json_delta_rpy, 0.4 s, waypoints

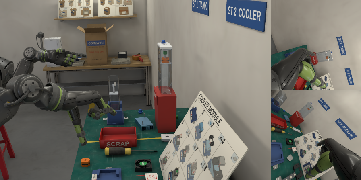R 518 -151 1050, 43 14 -89, 54 75 38, 72, tips 15 -12 123, 15 105 124, 6 44 75, -10 40 66, -21 39 60. L 255 506 1114, 80 -57 17, -59 -72 35, 72, tips 15 12 123, 15 -105 124, 6 -44 76, -10 -40 70, -21 -38 63. Base. Camera 712 -889 1389, -12 94 -31, 99 11 -3

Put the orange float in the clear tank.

{"right": {"position": {"x": -3.2, "y": 4.6, "z": -3.5}, "rotation": {"roll": -0.7, "pitch": 0.3, "yaw": 1.0}, "grip": 0.62, "thumb": {"thumb_x": 0.0, "thumb_y": 11.0, "thumb_z": 2.0}, "index": {"index_x": 0.0, "index_y": -17.0, "index_z": 2.0}, "middle": {"middle_x": 0.0, "middle_y": 0.0, "middle_z": -0.1}, "little": {"little_x": 0.3, "little_y": -0.2, "little_z": 0.5}}, "left": {"position": {"x": 1.8, "y": -2.1, "z": -0.9}, "rotation": {"roll": 1.1, "pitch": -0.1, "yaw": -0.5}, "grip": 0.64, "thumb": {"thumb_x": 0.0, "thumb_y": -11.0, "thumb_z": 1.0}, "index": {"index_x": 0.0, "index_y": 11.0, "index_z": 1.0}, "middle": {"middle_x": -0.3, "middle_y": 0.5, "middle_z": -0.6}, "ring": {"ring_x": 0.1, "ring_y": -0.9, "ring_z": -3.9}, "little": {"little_x": 0.4, "little_y": -1.2, "little_z": -3.7}}}
